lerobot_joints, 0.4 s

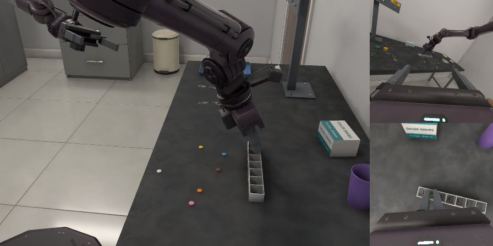R joints 27 69 -56 92 -42 -33 -61, 481 -433 37, 36 -18 -92, -45 -89 0, 9. L joints 9 63 -54 107 -16 40 -129, 356 67 172, 14 -99 -7, -92 -16 37, 110. Torso joints 804. Camera -45 -871 464, 53 70 -49, 80 -60 -1
{"right_j1.pos": 27.1, "right_j2.pos": 69.0, "right_j3.pos": -55.5, "right_j4.pos": 92.1, "right_j5.pos": -42.1, "right_j6.pos": -32.9, "right_j7.pos": -61.0, "right_grip.pos": 8, "left_j1.pos": 8.9, "left_j2.pos": 62.9, "left_j3.pos": -53.8, "left_j4.pos": 107.4, "left_j5.pos": -16.0, "left_j6.pos": 40.4, "left_j7.pos": -128.9, "left_grip.pos": 100, "t1.pos": 803.5}

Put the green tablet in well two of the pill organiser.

{"right_j1.pos": 27.2, "right_j2.pos": 69.1, "right_j3.pos": -55.6, "right_j4.pos": 92.1, "right_j5.pos": -42.0, "right_j6.pos": -32.6, "right_j7.pos": -61.4, "right_grip.pos": 23, "left_j1.pos": 8.9, "left_j2.pos": 62.8, "left_j3.pos": -53.9, "left_j4.pos": 107.4, "left_j5.pos": -16.1, "left_j6.pos": 40.4, "left_j7.pos": -128.9, "left_grip.pos": 100, "t1.pos": 803.5}
